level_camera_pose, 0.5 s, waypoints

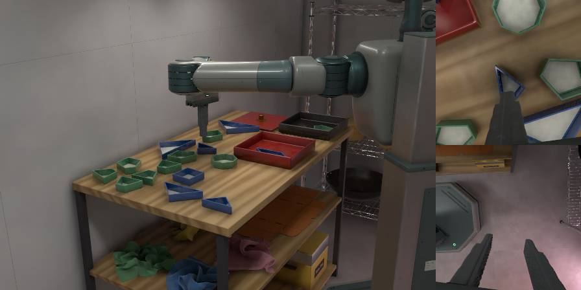R 796 409 1882, 0 100 0, 69 0 72, 52. L -62 558 1762, 0 100 0, -71 0 -71, 0. Base. Camera 637, 0 33 95, 100 1 0
R699602720500600500569500572052 L484639691500600500429500429000 B500500500

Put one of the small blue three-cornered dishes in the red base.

L484653690499600500429500429000
